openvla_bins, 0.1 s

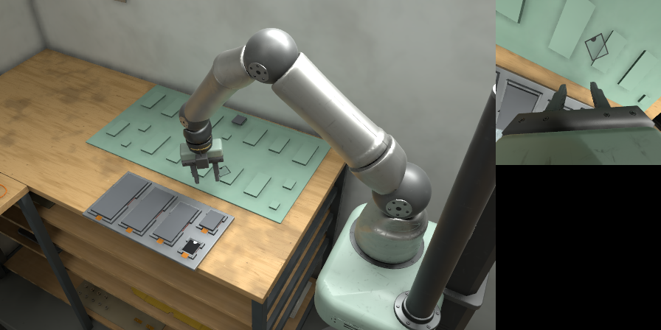R -116 35 1325, 8 72 69, 99 -12 1, 46. Base. Camera 990, -1 -73 -69

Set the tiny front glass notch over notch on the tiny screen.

135 119 138 128 116 115 106 128 128 128
